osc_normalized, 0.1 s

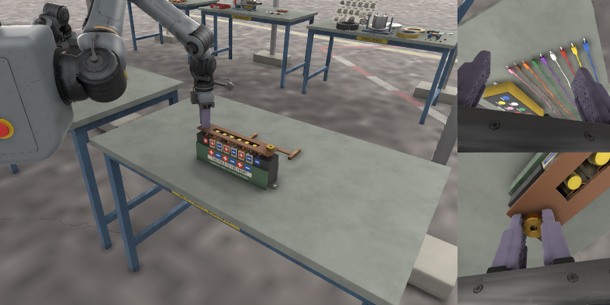R 285 -512 144, 0 0 -100, -99 -11 0, 21. L 674 -11 268, 36 2 -93, -6 100 0, 94. Base. Camera -768 -415 660, 84 -15 -52, -17 -99 1

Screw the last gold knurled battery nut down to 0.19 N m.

[-0.002, 0.001, 0.000, -0.006, 0.002, -0.307, 0.99, 0.000, 0.000, 0.000, 0.000, 0.000, 0.000, -1.00, 0.000, 0.000, 0.000]
